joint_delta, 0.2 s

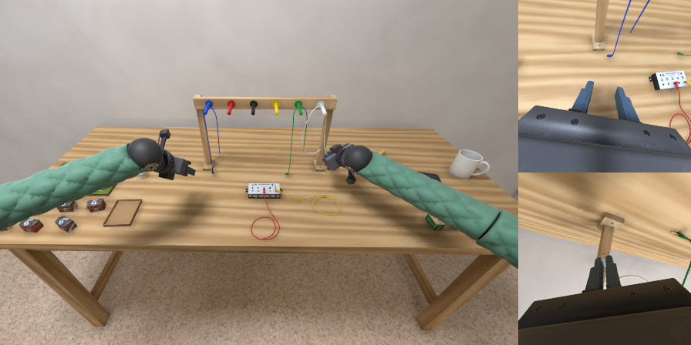R joints 61 38 -71 94 -153 43 22, 977 -105 102, 80 32 -50, -54 76 -37, 7. L joints 37 69 -44 124 45 -63 45, 736 385 138, 66 -9 -74, -13 -99 0, 40. Torso joints 673. Camera 148 19 644, 77 15 -62, 19 -98 0

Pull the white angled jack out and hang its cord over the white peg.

R498500501500501499501493
